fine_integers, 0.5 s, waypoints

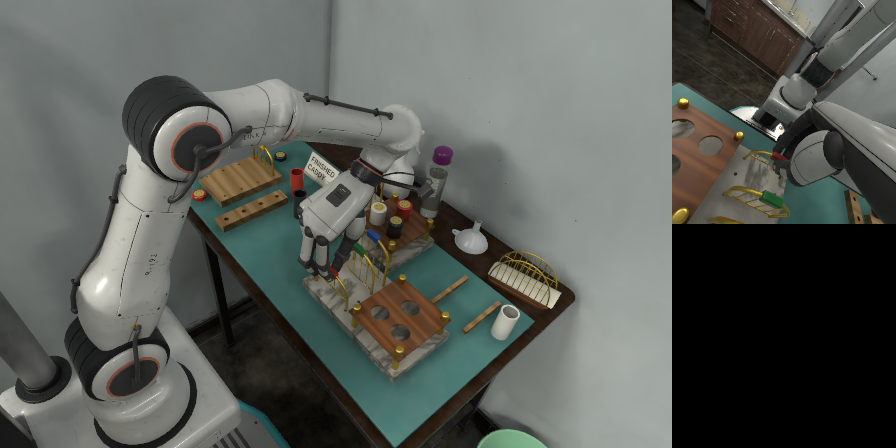R 457 -33 122, -6 -1 -100, -100 7 6, 7, tips 21 53 176, 34 80 178, 9 82 177, -14 61 79, -31 60 72. Base. Camera 44 -465 808, 51 52 -69, 75 -66 5
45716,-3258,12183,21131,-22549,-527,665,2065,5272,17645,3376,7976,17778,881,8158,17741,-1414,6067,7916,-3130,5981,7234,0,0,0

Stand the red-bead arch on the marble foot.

45684,-3225,11646,21137,-22552,-526,0,2227,6999,17055,3201,7117,17517,795,7384,17385,-1462,6041,7916,-3076,5975,7246,-3,1,0
